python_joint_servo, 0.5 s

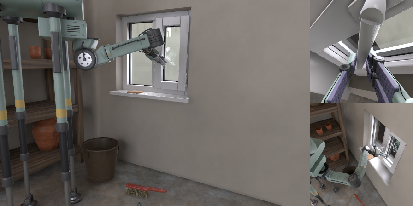R joints 14 109 -85 108 -130 74 19, 766 396 882, 81 33 -49, 58 -26 77, 19. Torso joints 463. Camera 236 -1192 873, 28 94 -18, 96 -28 2
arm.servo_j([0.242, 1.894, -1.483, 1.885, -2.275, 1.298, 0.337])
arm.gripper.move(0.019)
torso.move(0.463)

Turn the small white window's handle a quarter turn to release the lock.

arm.servo_j([0.195, 1.959, -1.557, 1.896, -2.485, 1.446, 0.142])
arm.gripper.move(0.000)
